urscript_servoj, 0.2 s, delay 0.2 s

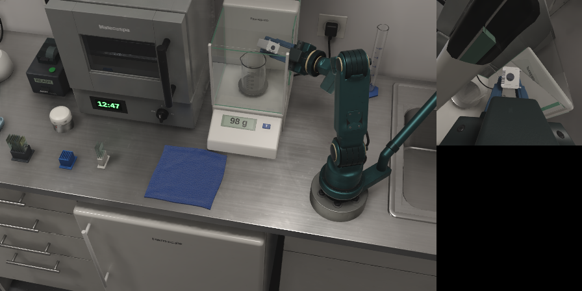R joints 24 11 142 -46 -61 -26, 392 -44 234, 95 27 -17, 31 -65 69, 24. Camera -591 707 1299, 55 -32 -77, -54 -84 -3
servoj([0.4118, 0.1952, 2.4864, -0.7994, -1.0574, -0.4523])
rq_move(179)

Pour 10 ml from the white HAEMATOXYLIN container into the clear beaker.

servoj([0.3162, 0.3332, 2.3344, -0.7951, -1.0847, -0.7100])
rq_move(195)
